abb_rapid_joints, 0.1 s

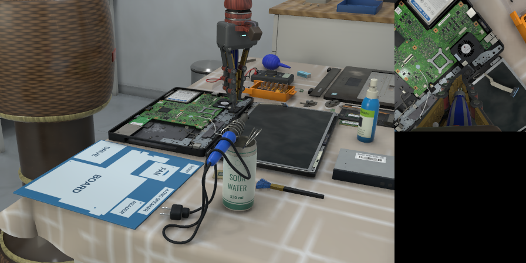R joints 28 34 36 83 0 27 -144, 539 -269 70, -1 0 -100, 89 45 -1, 11. Torso joints 265. Base. Camera 416 -1443 457, 2 92 -39, 100 -2 1
MoveAbsJ [27.8,33.7,36.2,83.2,-0.5,26.8,-144.2], vmax, fine, tool0;
g_MoveTo 10.6;
Set_torso [265.0];
Set_base [0.0,0.0,0.0];

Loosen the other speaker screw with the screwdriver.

MoveAbsJ [27.8,33.5,36.3,83.4,-0.5,26.8,-143.5], vmax, fine, tool0;
g_MoveTo 1.4;
Set_base [0.0,-0.1,0.0];
